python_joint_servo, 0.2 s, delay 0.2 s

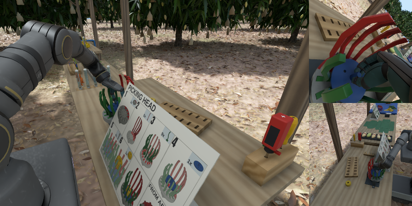R joints -55 63 13 55 -46 83 123, 399 404 129, -1 -1 -100, 68 -73 0, 9, tips 13 28 104, 20 50 105, 5 50 105. Torso joints 590. Base. Camera 210 -277 479, 43 78 -46, 87 -49 0
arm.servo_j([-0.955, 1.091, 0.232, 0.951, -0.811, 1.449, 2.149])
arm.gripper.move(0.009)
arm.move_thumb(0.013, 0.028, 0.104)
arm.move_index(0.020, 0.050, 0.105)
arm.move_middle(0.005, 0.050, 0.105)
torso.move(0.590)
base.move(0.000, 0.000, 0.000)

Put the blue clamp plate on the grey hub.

arm.servo_j([-0.958, 1.130, 0.224, 0.945, -0.814, 1.421, 2.164])
arm.gripper.move(0.000)
arm.move_thumb(0.013, 0.039, 0.101)
arm.move_index(0.019, 0.045, 0.103)
arm.move_middle(0.005, 0.045, 0.103)
